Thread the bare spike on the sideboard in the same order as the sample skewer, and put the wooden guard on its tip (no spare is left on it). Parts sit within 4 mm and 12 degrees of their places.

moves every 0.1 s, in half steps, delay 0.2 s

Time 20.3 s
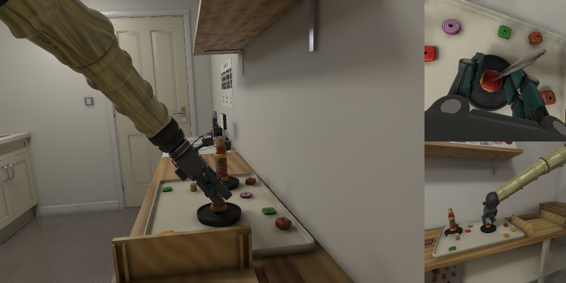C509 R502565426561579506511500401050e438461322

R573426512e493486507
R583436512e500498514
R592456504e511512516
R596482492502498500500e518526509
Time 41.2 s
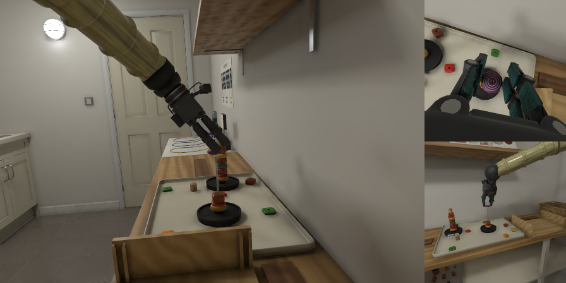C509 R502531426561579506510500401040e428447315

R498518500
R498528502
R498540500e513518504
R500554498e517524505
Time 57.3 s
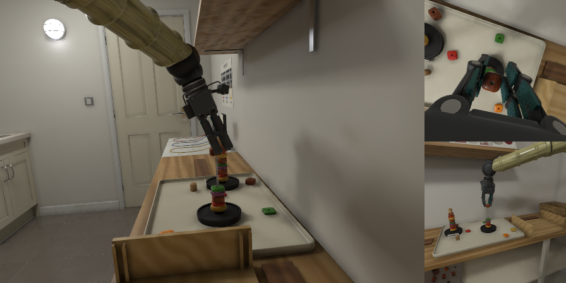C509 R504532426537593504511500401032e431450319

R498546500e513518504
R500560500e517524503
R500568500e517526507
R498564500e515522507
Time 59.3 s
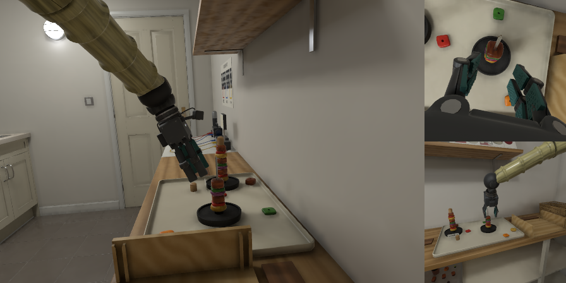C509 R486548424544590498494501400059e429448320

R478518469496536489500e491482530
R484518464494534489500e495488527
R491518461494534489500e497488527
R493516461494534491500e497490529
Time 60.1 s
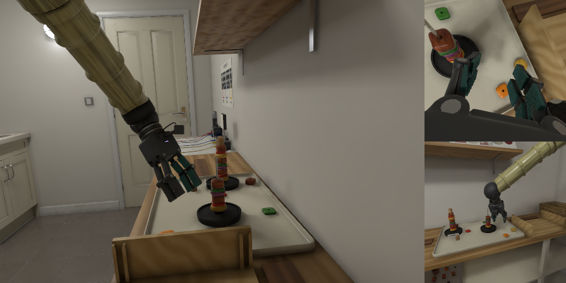C509 R479556409549581468445500416059e425440331

R501512461490536492500e505504532
R502512463490536492500
R502512465491534493500
R502512463489534494500
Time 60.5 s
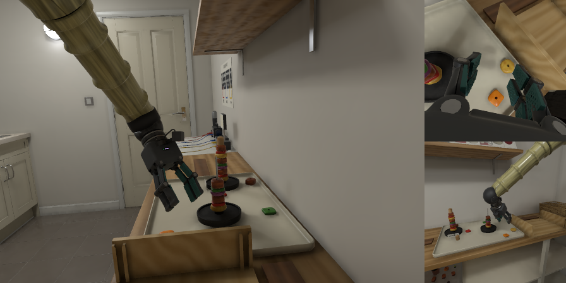C509 R480558400544576451425501434059e426440338

R502514463489534494500e513516528
R504516465489534494500e517520526
R504518467489534496500e517522528
R503520469487534496500e517526528
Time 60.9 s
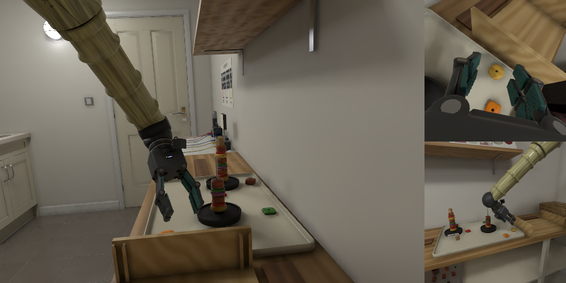C509 R480561392533570436411501455059e428442344

R503524471487530498500
R503530473489528498500
R502536477491524497500
R502540486494516499500
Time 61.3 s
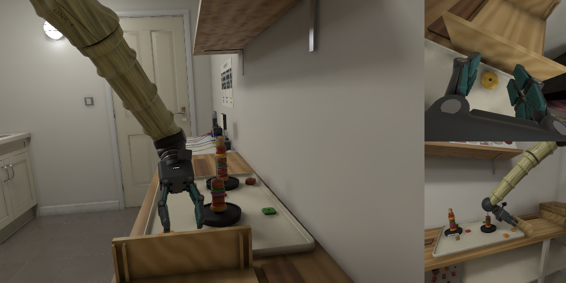C509 R481566385517563424402500478059e431447349

R501538494496510501500e520530511
R500528498e515524504
R498514498
R498504500
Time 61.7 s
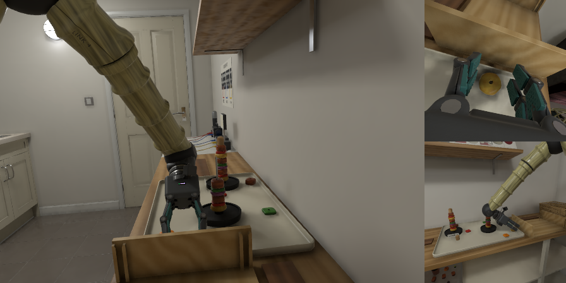C509 R481574382508560420401500489059e436454353

hold
hold
R501500504
R499498506
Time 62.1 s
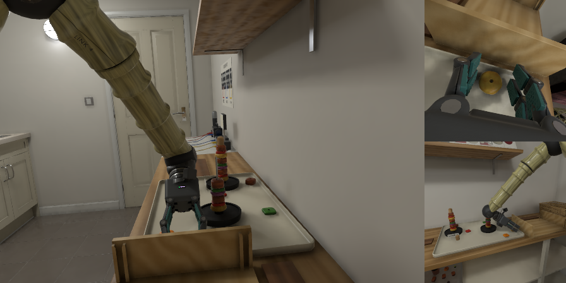C509 R481576382509560420401500489059e437455354

R499498506
hold
hold
R500500500500500500480
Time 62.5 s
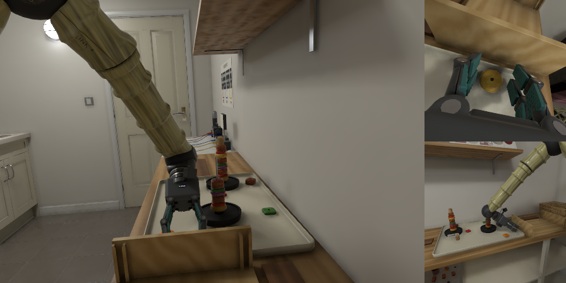C509 R481575383509560421401500489059e437455354

hold
hold
R500500500500500500496
R500496502
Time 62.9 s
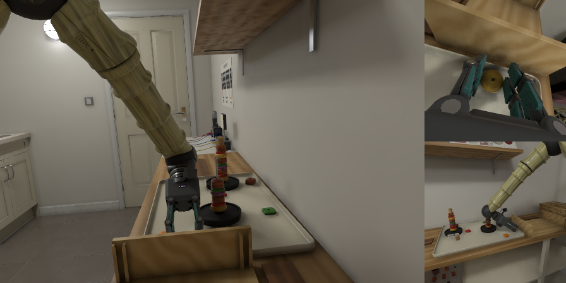C509 R481576383509560421401500489042e437456354

R501478504
R499456508500498500500
R501438518500488500500e477462494
R503432528500476498500e473458497
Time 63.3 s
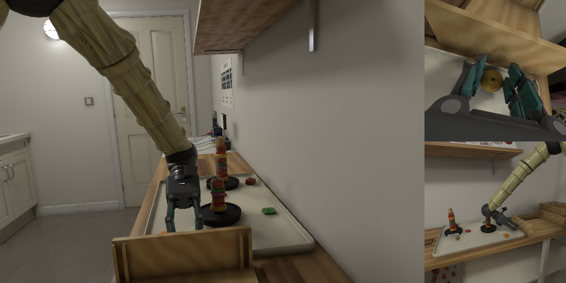C509 R482573384509560421401500489042e436454354

R505444530500468500500
R505460530500464500500
R504468526500464500500
R504470526500464500500e476470490
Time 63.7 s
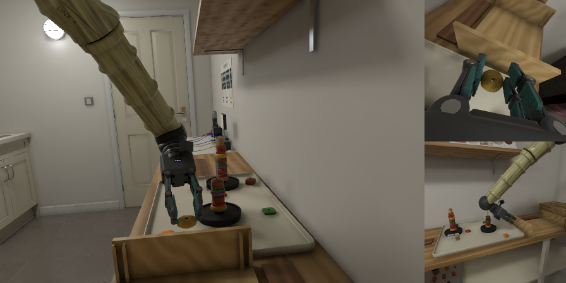C509 R482560389524560424405500470042e430445353

R503472528500462500500e479472485
R503472528500462500500e479472483
R505474530502462500500e479472481
R505474530502462500500e478476479
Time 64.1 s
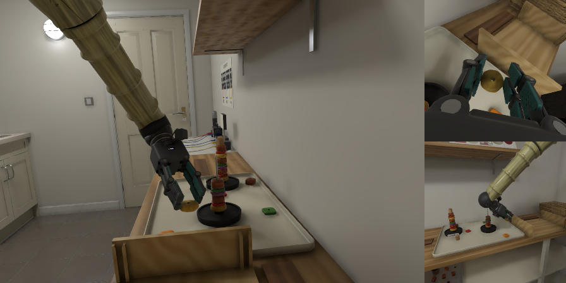C509 R483554395544560433417500445042e425439352

R505474530500462500500e480476477
R503474528500462500500e481478473
R503474530500462500500e481480471
R505474530502462500500e482484467
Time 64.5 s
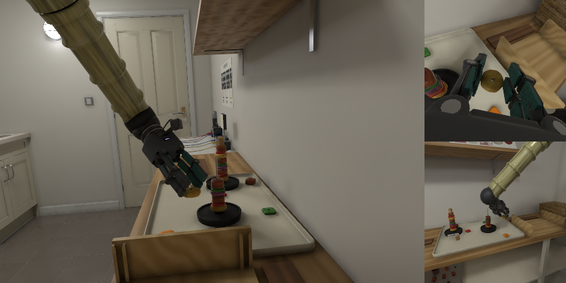C509 R485548401561560448435500424042e421433348

R505474530502464500500e483484462
R505474530500462500500e485486462
R505476530500462500500e487490460
R505474530502462500500e488492455
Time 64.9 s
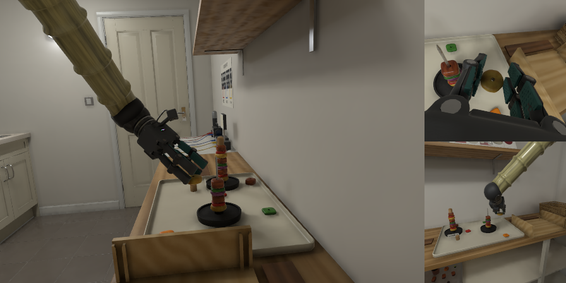C509 R485542408573560467459500409042e417429341

R507476529502462500500e490496453
R507474531502462500500e490498451
R508472535500462500500e490500455
R508468537500466500500e493500461
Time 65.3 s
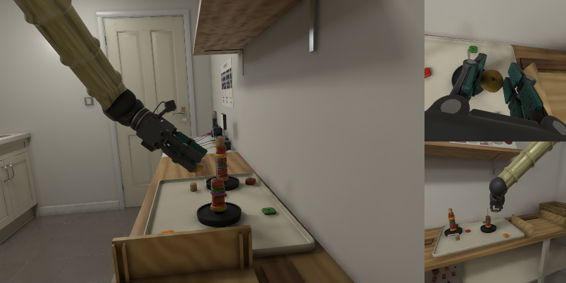C509 R487537415579560489486500401042e414427333

R511468539502474500500
R511472539502484500500
R506484525500492500500
hold
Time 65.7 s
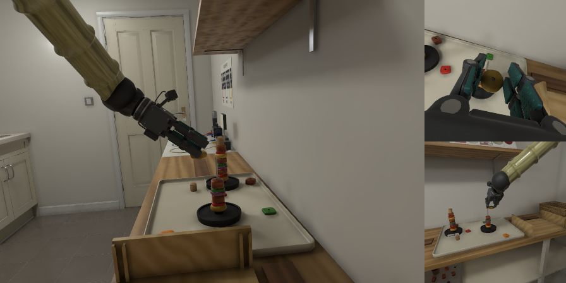C509 R489530423580560507509500400042e412427325

R500498500
hold
R504500501
R517500503
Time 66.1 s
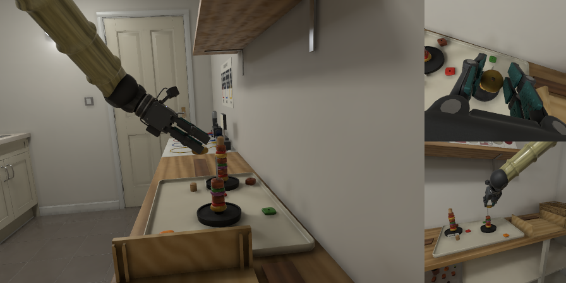C509 R489529425580560509511500401042e412427326

R531500503
R541504503e517516503
R541506505e521518503
R529506505
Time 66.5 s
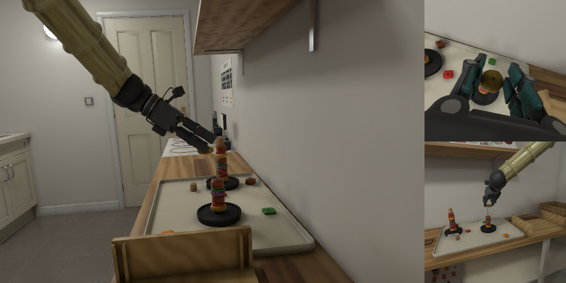C509 R494529425580560508511500401042e413427327

R515504504
R504506501
R502510500
R502516500
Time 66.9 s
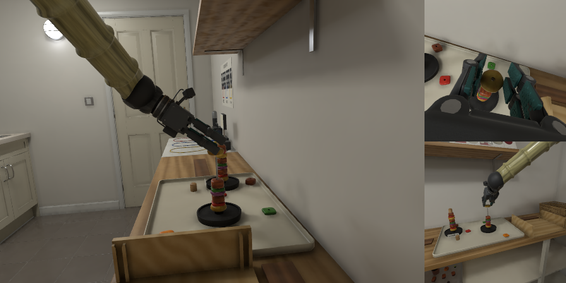C509 R500530426580560509511500401042e416430328

R500520500
R498526500
R500532500e517518503
R500542500e523524504
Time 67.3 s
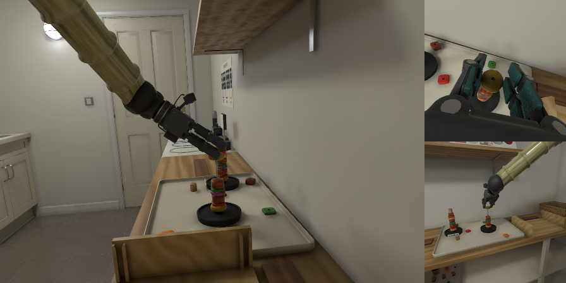C509 R500534426580560509511500401042e418431329

R500548498e523524506
R500544498e522522508
R500538500
R500524500
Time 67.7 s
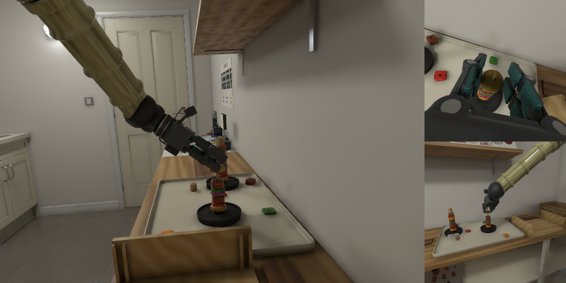C509 R500544426580560509511500401042e422436330

R500512498500500502516
hold
R498500500500500500500
R498500502
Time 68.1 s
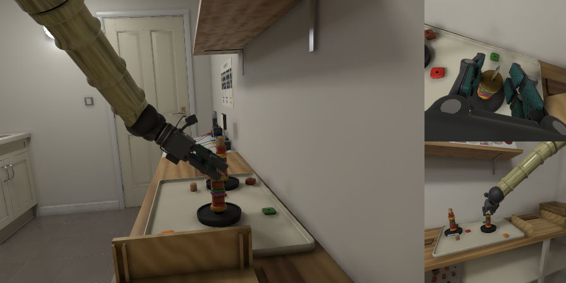C509 R500548426579560509511500401055e425439331

hold
hold
hold
R475492498
R447484499e482480491
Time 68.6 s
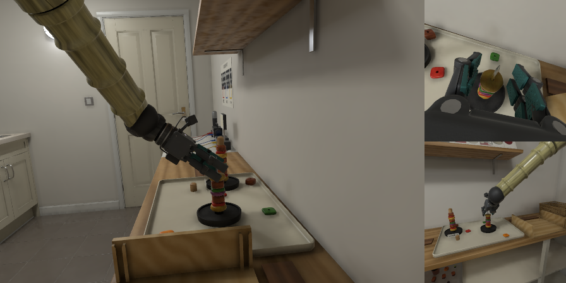C509 R500548426579560509511500401058e425439332

R422480505e477476496
R416486519500498500488e477474510
R438508551499490504500e495490531
R469528580497480509500e516510548
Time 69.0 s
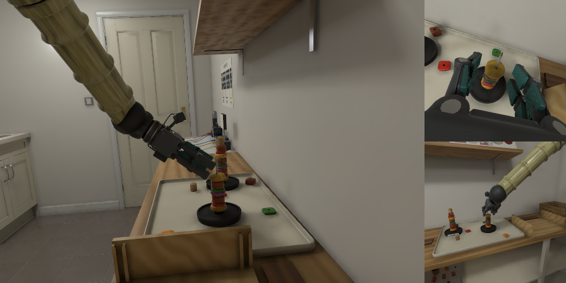C509 R490546426580560509511500401058e421435331

R507542588498476511500e529528550
R533546586497474509500e536540545
R548546579497472509500e539546538
R556546576498472511500e537546536
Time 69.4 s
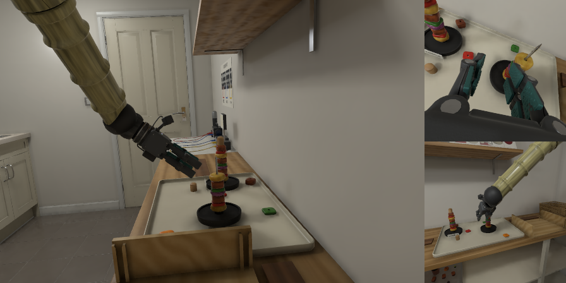C509 R482550440575564517523500403046e423436339

R563546568499474508500e535546537
R563544560499478506500e531546539
R553534548499486504500e524538534
R538524534500492502500
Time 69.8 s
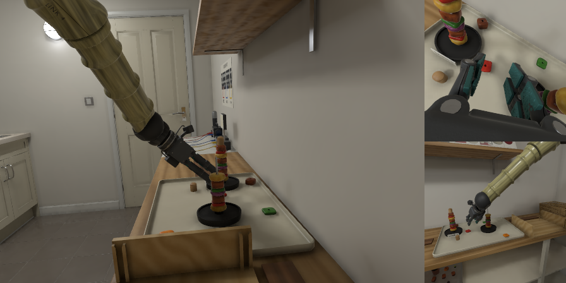C509 R494560457566569529541500409046e431446349

R519512517
R507504505
hold
hold
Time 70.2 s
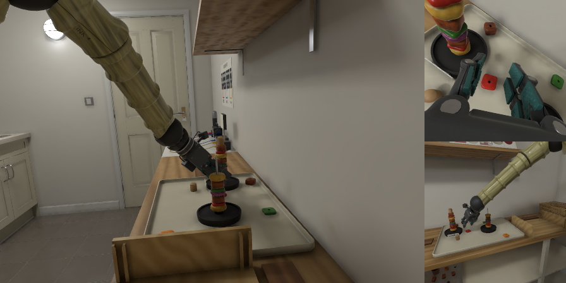C509 R502566464562571533547500412046e435452355

R502516500
R502532502500502500500
R502540502
R500538502500502500500
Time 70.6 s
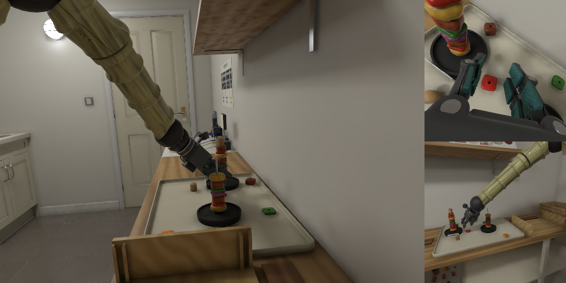C509 R503567464562571534547500412046e435453355

R500528500
R500516500
R500508500
hold
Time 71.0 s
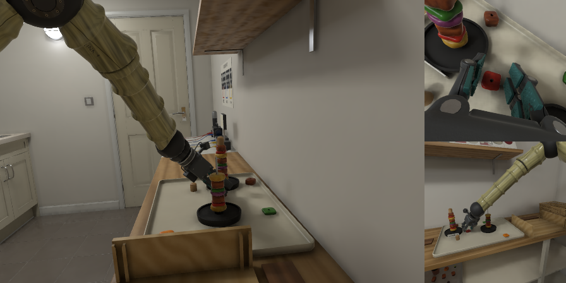C509 R503575464563571533546500411046e438458357

hold
hold
R500498500500500500487
hold
hold
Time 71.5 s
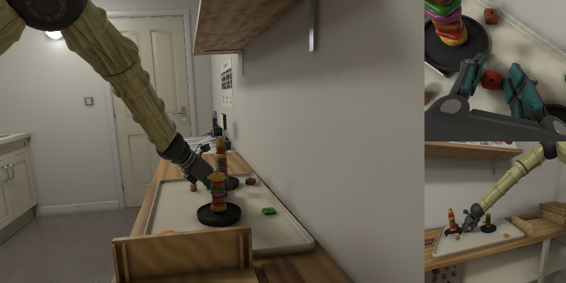C509 R503576464563571533546500411046e438459358

hold
R498490498e499498492
R495470497e490482488
R488446488500502500500e479460481
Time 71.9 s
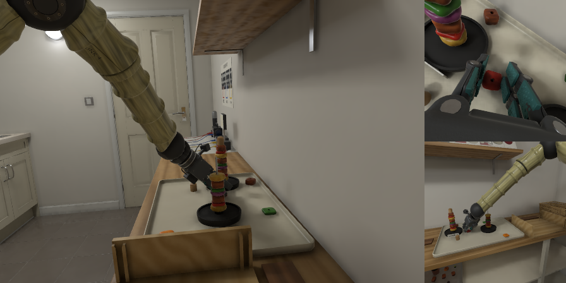C509 R503576464563571533546500411034e438459358

R475426474500504500500e467440471
R467416461500510500500e457430465
R461418452500516500500e451430466
R460422446498522500500e448432466
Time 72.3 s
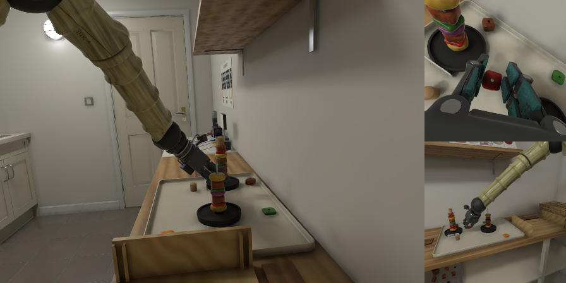C509 R500566461563570532545500411034e434451353

R462424442498524500500e447434464
R466424435498524500500e447438461
R474428429500524500500e446444457
R485434423500524502500e451454452
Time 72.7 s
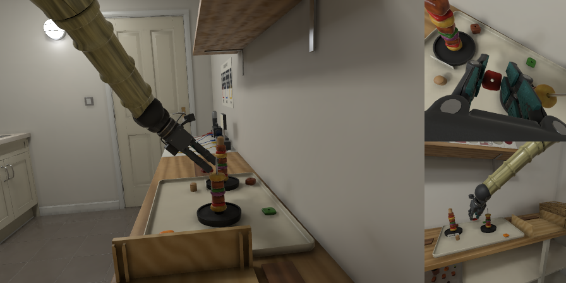C509 R492548450568570523531500405034e423437345

R501440421498522502500e459464448
R512454427498516500500e469476451
R518472442498510500500e481490459
R516486463
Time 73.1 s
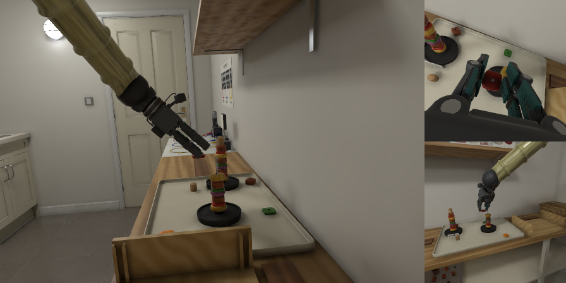C509 R489533434570571511515501401034e413426334

R507494485
hold
hold
hold
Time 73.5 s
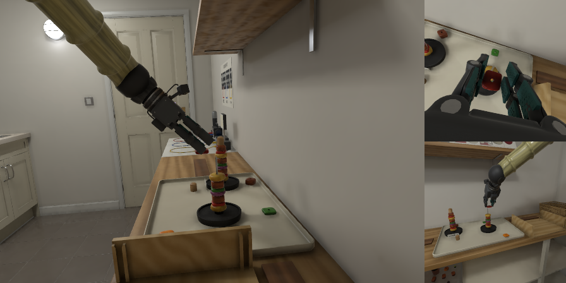C509 R492529425570571508511500401034e410425327

hold
R514500502
R529500505
R538504506
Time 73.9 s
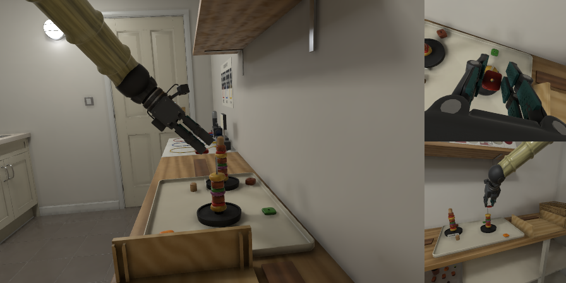C509 R492529425570571508511500401034e410425327

R537506504e519516505
R527504503
R513506502
R504508501
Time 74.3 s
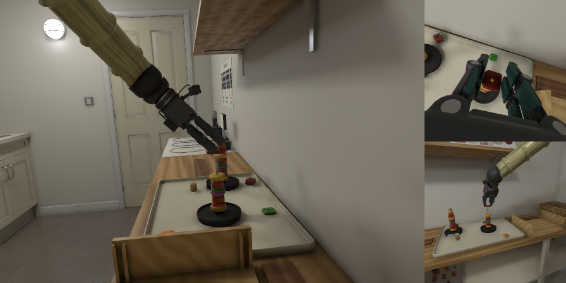C509 R500530426570571507511500401034e413427329

R500510502
R500514500
R498518500
R498528500
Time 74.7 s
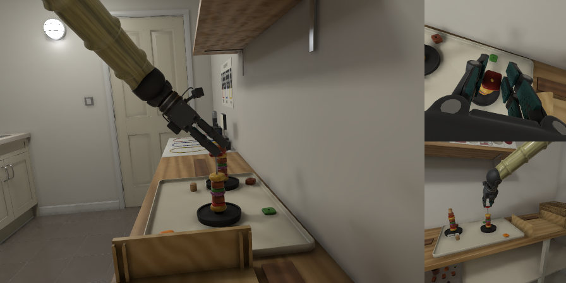C509 R501532426570571508511500401034e415429330

R500540500e519518507
R500548500e524522508
R500544498e520520509
R500528498
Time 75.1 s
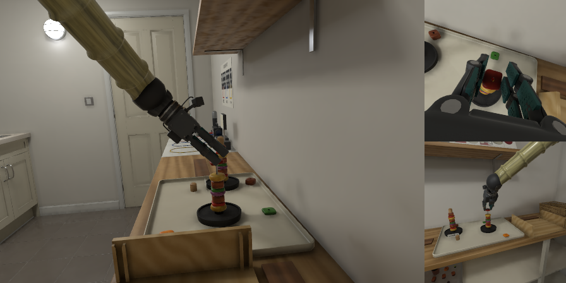C509 R501539426570571508511500401035e417431331

R500514498500500500515
hold
R500500500
hold
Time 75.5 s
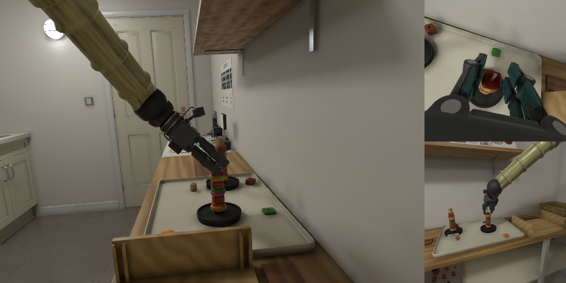C509 R501545426570571508511500401049e420434332

hold
hold
hold
R504476501
R515456506
